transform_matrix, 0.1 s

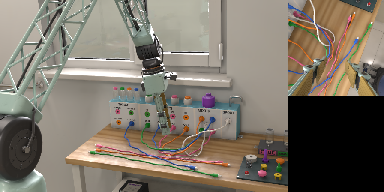R 863 -90 154, 6 -16 -99, -97 -24 -2, 60. Camera -576 -621 761, 88 38 -29, 38 -92 -6
matrix: 0.237 -0.970 0.055 0.863 -0.957 -0.243 -0.159 -0.090 0.168 -0.015 -0.986 0.154; gripper: 0.060

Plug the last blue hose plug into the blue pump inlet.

matrix: 0.079 -0.997 0.012 0.840 -0.981 -0.079 -0.179 -0.122 0.179 0.003 -0.984 0.142
